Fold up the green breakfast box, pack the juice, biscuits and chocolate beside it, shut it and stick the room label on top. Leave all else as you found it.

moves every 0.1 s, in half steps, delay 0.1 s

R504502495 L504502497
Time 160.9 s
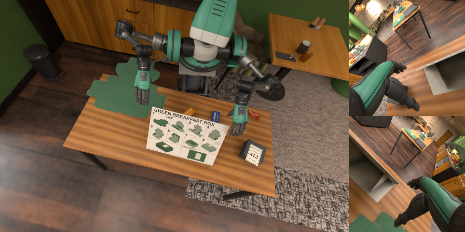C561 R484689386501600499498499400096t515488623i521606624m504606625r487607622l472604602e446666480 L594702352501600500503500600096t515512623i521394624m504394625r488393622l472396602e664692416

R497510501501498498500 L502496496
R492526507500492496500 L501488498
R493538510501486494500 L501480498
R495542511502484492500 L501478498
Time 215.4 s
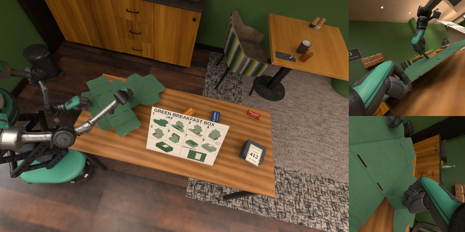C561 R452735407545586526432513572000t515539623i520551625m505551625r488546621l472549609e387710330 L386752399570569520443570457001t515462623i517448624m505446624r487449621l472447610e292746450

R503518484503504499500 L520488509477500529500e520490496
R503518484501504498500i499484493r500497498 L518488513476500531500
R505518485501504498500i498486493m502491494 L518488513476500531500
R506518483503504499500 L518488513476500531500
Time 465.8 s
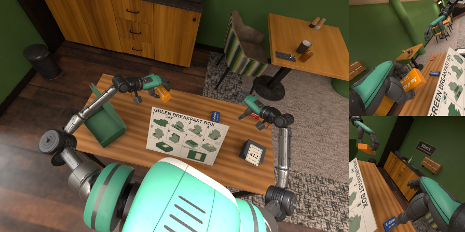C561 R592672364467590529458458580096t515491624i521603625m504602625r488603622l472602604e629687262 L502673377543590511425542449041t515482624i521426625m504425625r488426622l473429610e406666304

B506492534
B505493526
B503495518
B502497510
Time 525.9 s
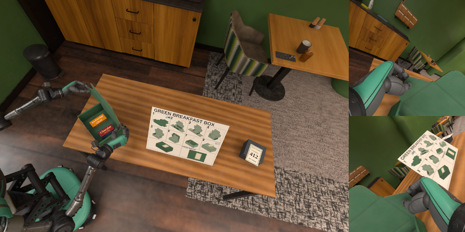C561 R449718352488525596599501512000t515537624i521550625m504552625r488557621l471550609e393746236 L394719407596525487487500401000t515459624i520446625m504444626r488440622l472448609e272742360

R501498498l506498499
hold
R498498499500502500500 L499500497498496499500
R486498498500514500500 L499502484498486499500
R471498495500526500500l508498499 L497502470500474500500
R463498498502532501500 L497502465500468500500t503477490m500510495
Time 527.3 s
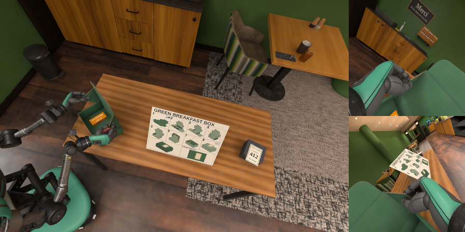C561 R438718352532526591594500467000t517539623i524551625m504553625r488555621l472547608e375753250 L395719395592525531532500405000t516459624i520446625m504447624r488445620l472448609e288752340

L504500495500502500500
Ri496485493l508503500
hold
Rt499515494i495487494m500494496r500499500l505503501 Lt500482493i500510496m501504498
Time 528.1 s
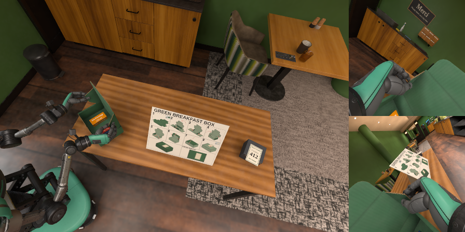C561 R437718353532526591594501467000t517538624i525552626m504553626r488555621l473547608e375753250 L396719395591525532533500405001t516460625i520444625m503445624r488445620l472448609e289752340

Rt500498499i500502499m500502499r500503500l500503501 Lt500502500i500499500m500498500r500497500l500497500
Rt500494500i500507499m500507499r500506500l501507501 Lt499507500i500495500m500494500r500494500l500494500
Rt499493500i498511499m500509499r500508501l501514501 L501498498500500500500t499508499i500492499m500493500r500493501l500492500
Rt499495501i498510499m500508500l501514500 Lt499506500i500492499m500494501r500495501l500492500
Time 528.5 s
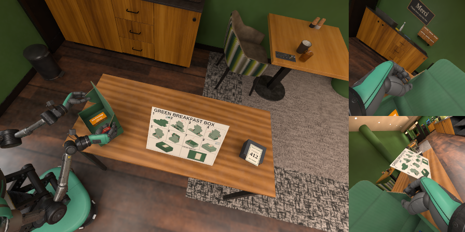C561 R437718353532525591594501467007t517535623i525557626m504558625r488559621l472551609e375753250 L396720395592525531532500405008t516463625i520440626m503442625r488441620l473444609e289752340

Rt499498501i496506499m500505500l502512499 Lm501496501l500493500
Ri497500500 Li501499500m501497500
Ri499497501r500499499l502506499 Li501503501m501499500
Ri500497501m500497500 Li500504501r499500500
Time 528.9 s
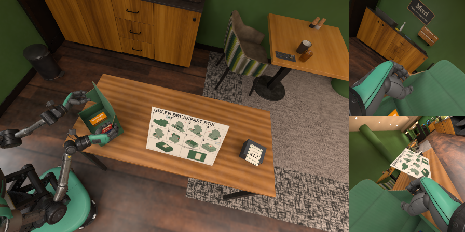C561 R437718353531525591595501467021t515530624i521567625m504567625r487567622l473567609e375753250 L396719394592525531532500405021t515470625i521433625m504434625r488436621l473435609e289752340

Ri500497500l500501500 Lm500501500
Rm500497500l499497501 L500500500i500503500m500502500
R501500498500498500500t500496500i500501500m500501500r500502500l499500501 L499500502500502500500t500503500i500500499m500499500r500498500l500497500
R508500488500486500500t500491500i500508500m499508500r501509500l499506501e530496465 L489500508500514500500t500509500i500494499m500493500r500492500l500492500
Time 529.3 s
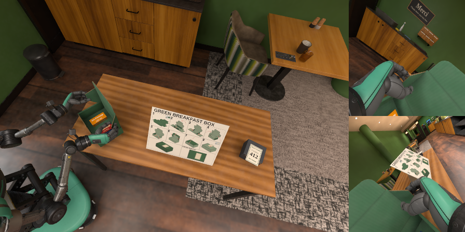C561 R437718353531525591595501467019t515531624i521565626m504565625r487566621l473569609e375753250 L396719395592525531532500405020t515470625i521435626m504435625r487436621l473434609e289752340

R515502478500474500500t500486500i500516499m499511499r501512500l500512500e548490436 L479498517500528500500t500514500i500486499m500487500r500487500l500487500
R520500472500468500500t500488500i500513499m500513499r500511500l500510500e550486427 L473498520500534500500t500512500i500485499r500489500l500489500
R522498468502466501500t500493500i500506500m500507500e550480424 L468496520500534500500i500491500r500493500l500493500
R523498466502466501500m500502501r499502500l500502500e553470421 L467498522500534500500i500498501
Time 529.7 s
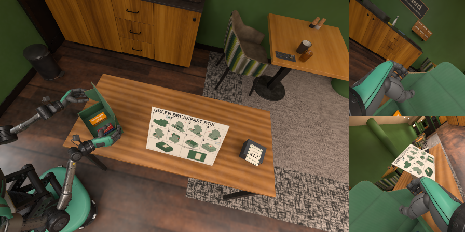C561 R439718350516525595599500483044t515518624i521578625m504576625r488578622l473579609e383751239 L393720397596525515516500401044t515482625i521423625m504424625r487424621l473422609e279751347

R523500466500466500500r500499500 L469496523500534500500i500502501
R523502466499466502500m500499500r500499500 L467498522500534500500i500502500
R521500466499466502500 L466498519500534500500
R518498467500466500500 L467498518500534500500
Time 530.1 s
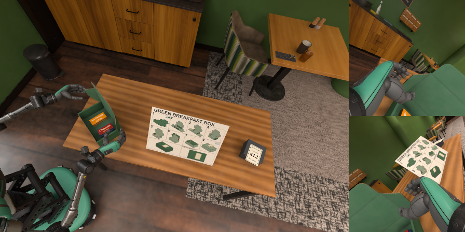C561 R443718343492525596600501508048t515515624i521579626m504578626r487579622l473580609e395743222 L386719401596525491491500400048t515485625i521421626m504422625r487421621l473419609e262742358

R518498467500470500500 L469496518498530499500
R513500477499482502500 L479498512498518499500
hold
R500500500500498500500 L500500500499502502500
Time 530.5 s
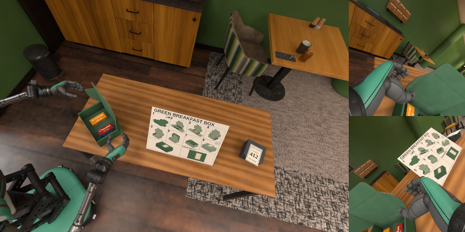C561 R446717336473525593596501528048t515515624i521579626m504578625r487579622l473581609e405729208 L379719404593525472471500404048t515485625i521421625m504422625r487421621l473419609e249728368

hold
hold
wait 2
L498500499
hold
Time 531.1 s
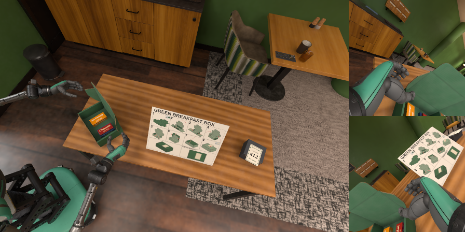C561 R446718336472525593596501529048t515515624i521579626m504578625r487579622l473581609e405728208 L379719404592525471470499405048t515485625i521421625m504422625r487421621l473419609e249727368

R498500499
hold
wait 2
R504498500494512499500 L494466480520500514500t500499500i500501500m500501500r500504500l500504500
R510496498487524496500 L488434461537500529500t500492499i500504500m500502500e492458525
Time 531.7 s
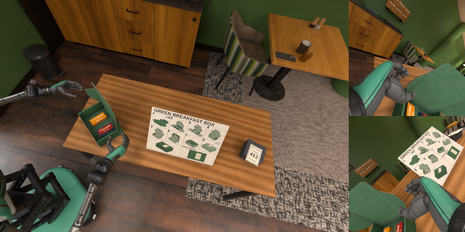C561 R446718336473526593596501528048t515515624i521579626m504578625r487579622l473581609e405728208 L379719403592527471470500405048t515485625i521421625m504422625r487421621l473419609e248727368

R512492497483528494500 L485420453545500535500t500497500i500502500r500502500l500501500
R512492497483528494500 L489424453545500535500t500495500i500502500m500502500r500501500l500501500
R514492498483530494500 L508430455547502531500t501488498i500507499m500505499
R513496500483530494500 L529434458550506526500t500498500i500502500m500501500
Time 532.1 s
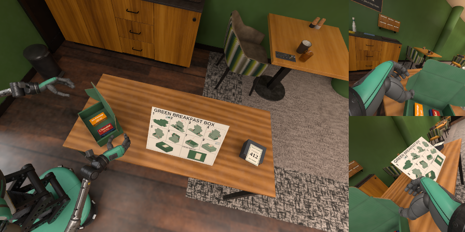C561 R449717336490536593599500510048t515515624i521579626m504578625r487579622l473581609e403734214 L376705395583553483468521408042t515480625i521424625m504424625r487425621l473422609e249717374

R511494501483528494500e507506541 L554442461550512520500t500504500
R511494501483528494500e512500541 L574450465553516514500
R511492501483528494500 L587454466552516512500
R511494501483528494500 L591456466553516510500
